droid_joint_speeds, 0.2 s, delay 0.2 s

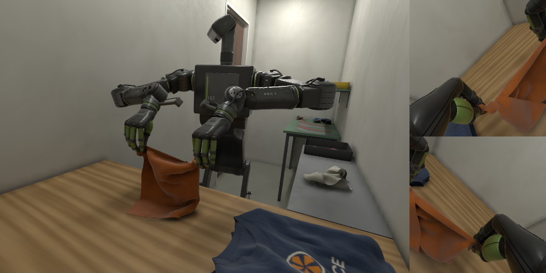R joints 66 47 -72 117 33 -78 68, 521 -165 188, 15 0 -99, 99 1 15, 0, tips 13 40 124, 22 49 125, 3 50 126, -13 47 122, -28 49 109. L joints 83 35 -91 102 45 -57 57, 563 63 187, 15 -5 -99, -92 37 -15, 0, tips 13 -42 124, 22 -48 125, 5 -50 127, -12 -47 121, -28 -49 110. Torso joints 446. Base. Camera 1114 243 405, -93 -29 -23, -31 95 4

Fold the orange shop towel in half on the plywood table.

[-0.16, 0.03, -0.06, 0.15, -0.11, -0.03, 0.10, 1.00, 0.000, 0.000, 0.000, 0.000, 0.000, 0.000, 0.000, 0.000, 0.000, 0.000, 0.000, 0.000, 0.000, 0.000, 0.000, -0.12, 0.05, -0.05, 0.17, -0.12, -0.09, 0.11, 1.00, 0.000, 0.000, 0.000, 0.000, 0.000, 0.000, 0.000, 0.000, 0.000, 0.000, 0.000, 0.000, 0.000, 0.000, 0.000, 0.000, 0.000, 0.000, 0.00]
